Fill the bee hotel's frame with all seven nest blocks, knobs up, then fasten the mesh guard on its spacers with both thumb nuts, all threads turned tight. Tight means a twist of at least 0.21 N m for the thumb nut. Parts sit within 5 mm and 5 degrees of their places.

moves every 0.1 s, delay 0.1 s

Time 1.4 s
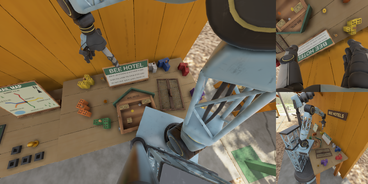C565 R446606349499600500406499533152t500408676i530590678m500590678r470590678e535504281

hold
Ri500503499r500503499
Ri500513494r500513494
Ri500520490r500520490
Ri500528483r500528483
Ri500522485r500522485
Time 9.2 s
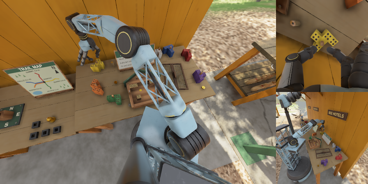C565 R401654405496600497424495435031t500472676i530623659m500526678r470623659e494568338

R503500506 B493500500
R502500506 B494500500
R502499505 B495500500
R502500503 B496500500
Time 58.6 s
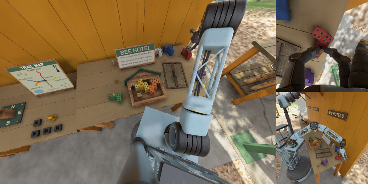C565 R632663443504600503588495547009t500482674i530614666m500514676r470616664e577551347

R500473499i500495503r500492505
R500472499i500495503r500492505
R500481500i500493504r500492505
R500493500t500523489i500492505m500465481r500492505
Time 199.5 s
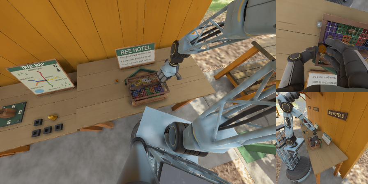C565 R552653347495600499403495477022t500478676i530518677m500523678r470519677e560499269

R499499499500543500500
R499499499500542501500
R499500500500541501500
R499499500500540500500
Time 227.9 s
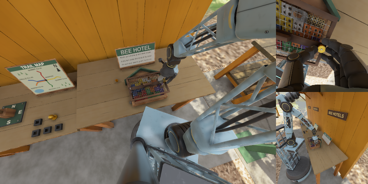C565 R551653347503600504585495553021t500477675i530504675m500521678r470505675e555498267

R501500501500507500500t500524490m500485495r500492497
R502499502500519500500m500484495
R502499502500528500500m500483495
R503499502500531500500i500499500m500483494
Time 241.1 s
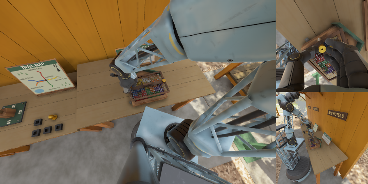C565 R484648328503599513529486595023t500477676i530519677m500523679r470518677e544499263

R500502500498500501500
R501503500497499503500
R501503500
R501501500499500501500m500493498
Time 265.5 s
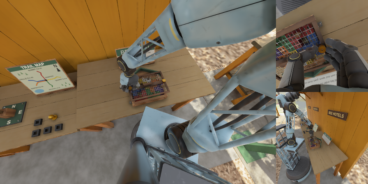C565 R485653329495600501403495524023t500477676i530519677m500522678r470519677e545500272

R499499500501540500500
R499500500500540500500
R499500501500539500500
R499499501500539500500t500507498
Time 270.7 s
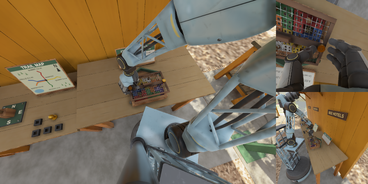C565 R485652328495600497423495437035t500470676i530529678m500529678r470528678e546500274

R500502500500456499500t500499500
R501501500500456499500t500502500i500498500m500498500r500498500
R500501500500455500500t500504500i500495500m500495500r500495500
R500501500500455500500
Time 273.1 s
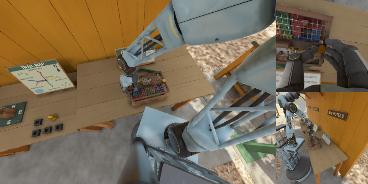C565 R485653329495600499405494469023t500476675i530518677m500522678r470518677e545500274

R499499500500540500500
R500499500501540500500
R500499500501540500500
R499499500500539500500i500499500
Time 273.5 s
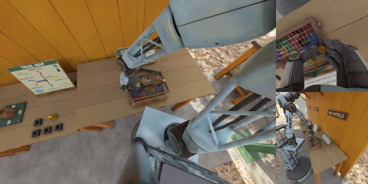C565 R485653329495600502404494528023t500476675i530518677m500522678r470517677e544500271

R499499500500538500500m500494498
R500499500500538500500
R500499500501538500500
R500499501501538500500t500507498
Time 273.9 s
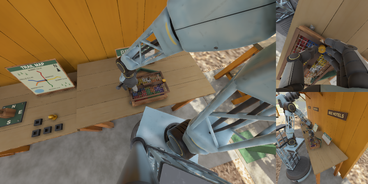C565 R485653329497600504440495580023t500476675i530517677m500522678r470517677e543500269

R500499501500538500500
R500499501500538500500
R500499501500539500500
R500499500501540500500
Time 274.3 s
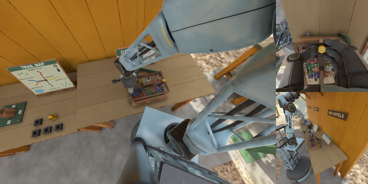C565 R485653329499600505485495599023t500476676i530517677m500522678r470517677e541500269

R501499500501540500500e493500496
R501499500500540500500
R501499501500541500500
R501499501500542500500
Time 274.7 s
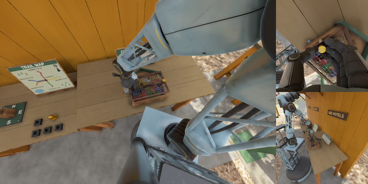C565 R485653329502600505542495590023t500476676i530517677m500522678r470517677e539500268

R501499500501542500500
R501499500500542500500
R501499500500544500500r500499500
R501499500500545500500
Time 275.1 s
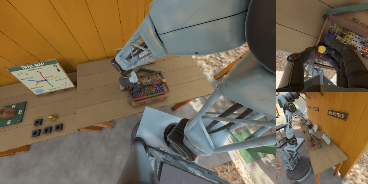C565 R485653329504600502591495542023t500476676i530517677m500522678r470517677e536501268

R501499500500545500500
R501499500500546500500
R501499500500543500500t500504499m500497499
R501499499500537500500t500501500m500501500
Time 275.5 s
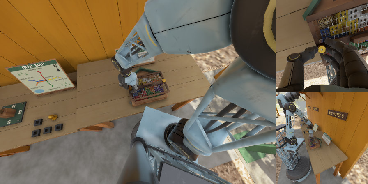C565 R485653329505600499599495484023t500476676i530517677m500522678r470516677e534501268

Rt500499500i500501500r500501500
R501498499500493500500m500501500r500502500
R501498500500471500500t500499500i500502500m500501500
R501498500500459500500i500502500m500502500r500502500
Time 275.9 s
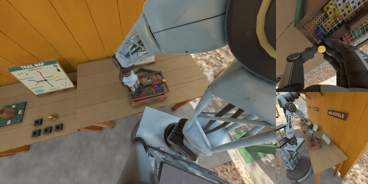C565 R485653329504600498593495464026t500474676i530518677m500523678r470517677e535501268

R500498500500455500500t500495499i500506500m500505500r500506500
R500498499500454500500t500491499i500511501m500507500r500511501
R500498499500455500500r500510501
R500499500500456500500t500496500i500507501r500507501
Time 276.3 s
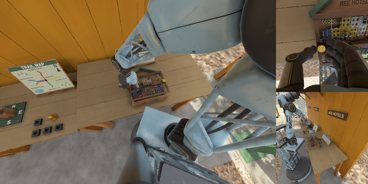C565 R485652329505600501598495521034t500470676i530523677m500527678r470523677e536500268

R500499500500457500500t500500501
R500499500500458500500t500501500r500502500
R501499500500459500500t500501500i500501500
R501499500500459500500
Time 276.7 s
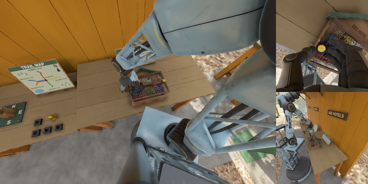C565 R485652329503600505560495580041t500467676i530530678m500530678r470530678e539500267

R500499500500459500500
R500500500500460500500
R500500500500461500500
R500500500500461500500
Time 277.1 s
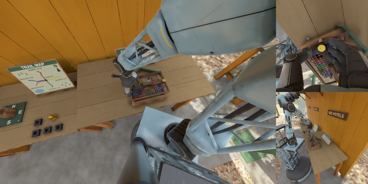C565 R485652329500600506504494600040t500467676i530530678m500530678r470530678e542499267

R500500500500462500500
R500500500499462500500
R500500499499462500500
R501500500500462500500
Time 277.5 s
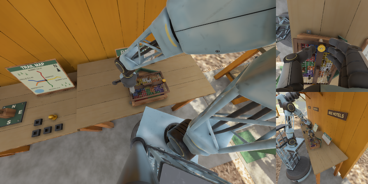C565 R484652329497600505450494586040t500467676i530530678m500530678r470530678e543499268

R501500500500462500500e500500500
R500500500500462500500
R499500500500462500500
R500500500500462500500
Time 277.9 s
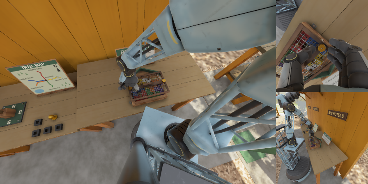C565 R484652329495600503415494552040t500467676i530530678m500530678r470530678e543499268

R501500500500461500500
R501500499500460499500t500501500i500499500m500498500r500499500
R500500500500460499500m500499500r500499500
R500500500500460500500t500504499i500498499m500497499
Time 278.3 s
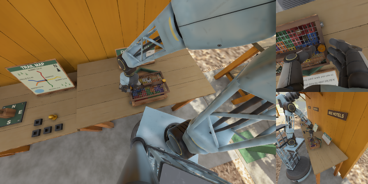C565 R484652328494600500400494497040t500467676i530530678m500530678r470530678e544500270

R500500500500459500500t500502500i500498500m500499500r500498500
R500500500500458500500t500502500i500499500m500498500r500499500
R500501500499458500500t500500501i500500501m500500501
R500501501499457500500t500501500m500499500
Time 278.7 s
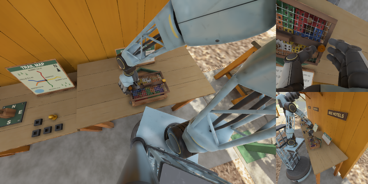C565 R484652328496600497425495434036t500469676i530528678m500528678r470529678e545500274

R501501500500456500500i500499500m500500499
R500501500500455500500t500503500i500497500m500496500r500498500
R500501500500455500500t500505500i500494500m500495500r500496500
R500502500500456500500r500496500
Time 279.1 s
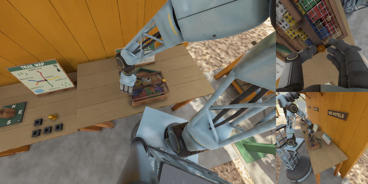C565 R485652328498600495473495404034t500470676i530528678m500527678r470528678e546501277

R500502500500460500500t500505500i500494500m500495500r500496500
R500501500500468500500t500500501r500496500e499501503
R500501500500482500500t500499500r500496500
R500500499t500502499r500501500
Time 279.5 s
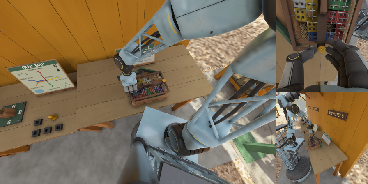C565 R485653328501600495530495405025t500474676i530521678m500522678r470524678e546502279

Rt500506498i500498499m500498499r500500499
Rt500509497i500497498m500497498r500499499
R500500500500503500500m500496499
R501499500500515500500m500496499r500498500
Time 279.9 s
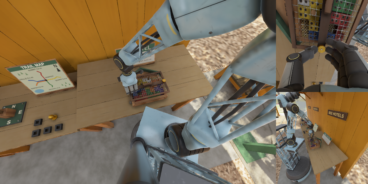C565 R485653328501600495535495406023t500475675i530519677m500521678r470522677e546502279

R501499499500528500500i500499500m500495499
R501499499500538500500
R501499499500544500500
R501499499500546500500i500499500
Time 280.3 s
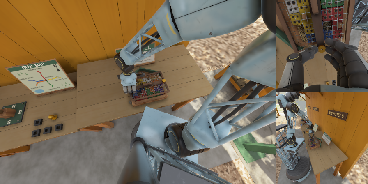C565 R485653328499600495492495400023t500476675i530518677m500521678r470521677e546501277

R500499499500546500500
R500500499500545500500
R501500499500544500500
R500499499500543500500
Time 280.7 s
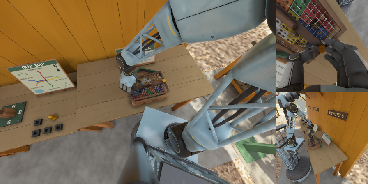C565 R485653329496600496438495422023t500476675i530517677m500521678r470520677e545501275

R500499499500542500500m500494498
R500499499500541500500
R500500499500541500500
R500500500501541500500
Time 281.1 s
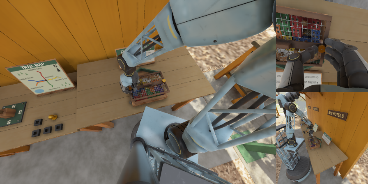C565 R485653328494600499404494473022t500476675i530517677m500521678r470520677e544500272

R500499500501540500500
R500499499500539500500
R500499500500539500500
R500499500500538500500
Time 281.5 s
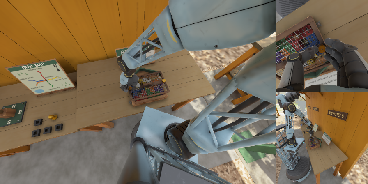C565 R485653329495600502405494531023t500476675i530517677m500522678r470520677e543500270

R500499500500538500500t500506499
R500500501500538500500
R500500500500538500500
R499500500501538500500r500499500
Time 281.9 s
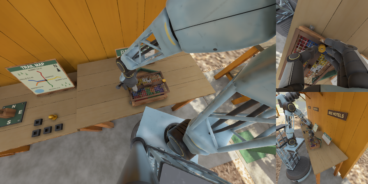C565 R485653329497600504442495581022t500476676i530517677m500521678r470520677e542500268

R500501500501539500500i500499500m500493498
R500501500500539500500t500506498
R500501500500539500500
R500501501500539500500
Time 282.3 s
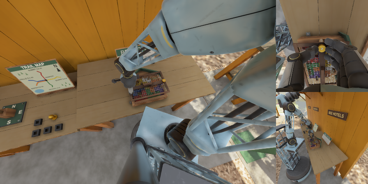C565 R485653329499600505495495600021t500477676i530516677m500521678r470520677e540500268

R500501501500540500500
R498501501501541500500
R498501501501542500500
R500501501500542500500
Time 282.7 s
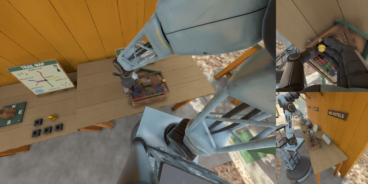C565 R485653328502600505552495586021t500477675i530516677m500520678r470520677e538500268

R501501501500542500500
R500501501500543500500e492502498
R500501502501544500500
R501501502501545500500
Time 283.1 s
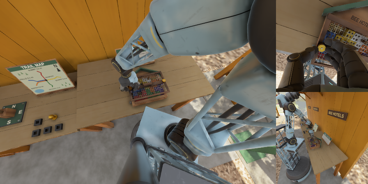C565 R485652328504600502588495546021t500476676i530516677m500521678r470520677e536500267

R501501500500546500500
R501502500500546500500m500495499
R501502501500543500500t500502499m500498499
R502502500500536500500t500499500m500499500
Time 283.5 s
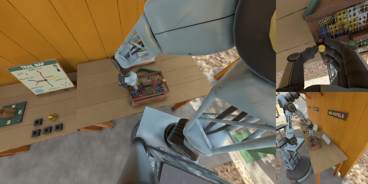C565 R484652329504600499596496474021t500477675i530516677m500521678r470520677e534501267

R502502500500515500500i500501500m500500499r500501500
R501500500500489499500t500499500i500502500m500501500r500502500
R501499500500469499500t500499500m500502500
R501499500499459500500t500498500i500503500m500503500r500503500
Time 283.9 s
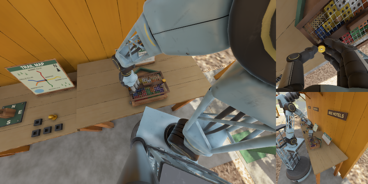C565 R485652329504600499592495460023t500475675i530517677m500521677r470520677e534501267

R501499499499455500500t500494500i500508500m500507500r500506500
R500499499500455500500t500491500i500511501m500508500r500508501
R500498500500456500500t500497500i500506501m500502500r500503501
R501499500500457500500i500504501m500501500r500502501
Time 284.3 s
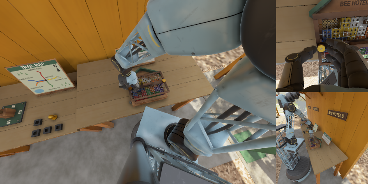C565 R485652328505600501597495522034t500470676i530524677m500527678r470526677e536500267

R500500500500457500500t500502500
R500500500500457500500
R500500500500457500500
R500501500500458500500
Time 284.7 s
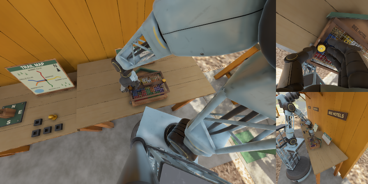C565 R485652329503600504565495576035t500469676i530527678m500528678r470527678e538500267

R500502500500460500500
R500502500499461500500
R501501500499464500500
R500502500500470500500
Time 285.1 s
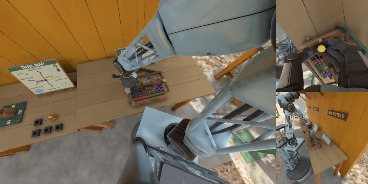C565 R485652329500600506510494599035t500469676i530527678m500528678r470527678e540500267

R500503499500482500500
R500505499
hold
hold
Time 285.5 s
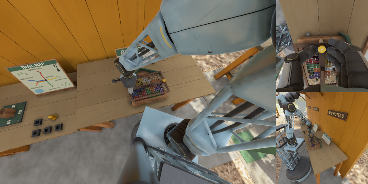C565 R485653329499600505481495598035t500470675i530527678m500528678r470527678e540500268

hold
R500501501t500499501
R500499501t500500501i500499500m500499500r500498500
Rt500504501i500496501m500496501r500495500
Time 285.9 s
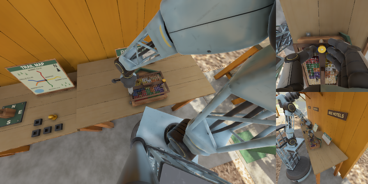C565 R485653329499600505481495598035t500470676i530527678m500528678r470527678e540500268

Rt500505500i500496500
Rt500505500i500495500m500496500r500495500
Rt500506500i500495500m500494500r500495500
Rt500505500i500495500m500494500r500495500
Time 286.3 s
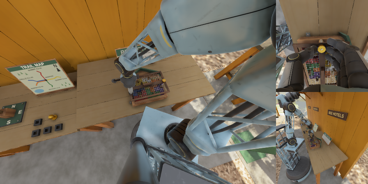C565 R485653329499600505481495598027t500474676i530523678m500524678r470522678e541500268

Rt500501500i500495500m500495500r500495500
Ri500495500m500500499r500495500
Rt500499499i500495500m500500499r500495500
Ri500495500r500495500
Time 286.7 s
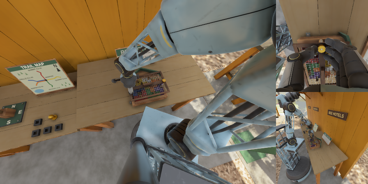C565 R485653329499600505482495598024t500475676i530516678m500522678r470516678e541500268

Ri500495500r500495500
Ri500495500r500495500
Ri500495500r500495500
Ri500495500r500495500
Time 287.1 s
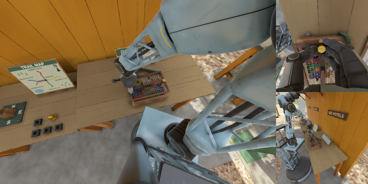C565 R485653329499600505482495598025t500474676i530511678m500522678r470511678e541500268

Rt500509497i500496498m500495498r500496498
Rt500519493i500493496m500490497r500493496
R500500500500502500500t500526489i500490494m500486495r500489494
R500499501500513500500t500523490m500486495r500492496
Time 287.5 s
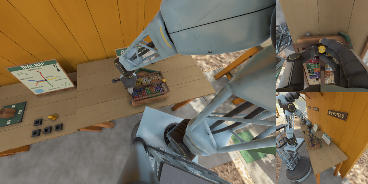C565 R485653328499600505483495598020t500478675i530503675m500522678r470502675e540500268

R500499502500524500500t500522490i500494497m500483494r500494497
R499499502501530500500t500521491i500497499m500482494r500497499
R500499502501529501500
R500499502500519501500
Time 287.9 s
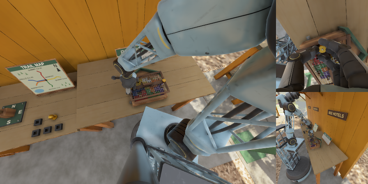C565 R485653328501600505515494599020t500479674i530497672m500523678r470497672e540500268

R500500503500508500500
R500500503m500481493
hold
R501500503500503500500
